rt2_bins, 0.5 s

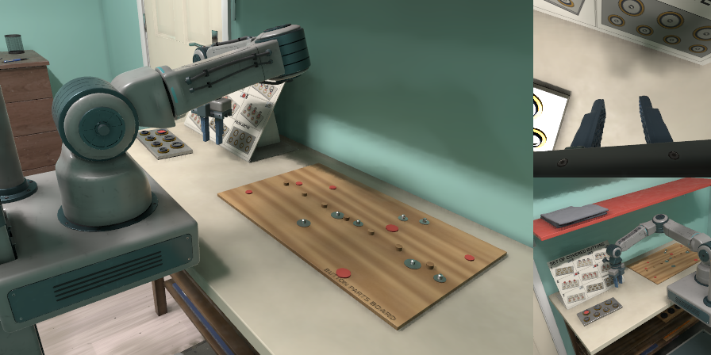R 448 357 62, 1 0 -100, 41 -91 0, 36. Base. Camera -82 -683 484, 52 74 -43, 83 -56 2

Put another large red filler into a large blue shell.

0 149 33 128 126 129 106 170 128 128 128
